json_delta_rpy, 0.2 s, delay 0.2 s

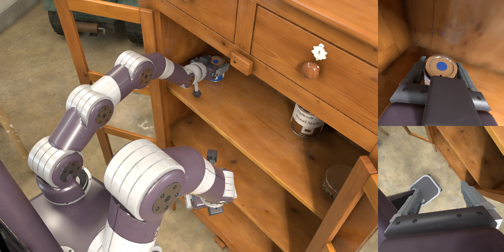R 321 -93 1082, 20 33 -92, 88 -47 3, 94. L 763 347 1039, 92 21 -34, 22 -97 0, 73. Camera -16 -436 1919, 42 52 -75, 77 -64 -1

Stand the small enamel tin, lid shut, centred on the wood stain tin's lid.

{"right": {"position": {"x": 0.7, "y": 0.0, "z": -0.2}}, "left": {"position": {"x": 0.4, "y": 0.1, "z": 2.9}, "grip": 0.68}}
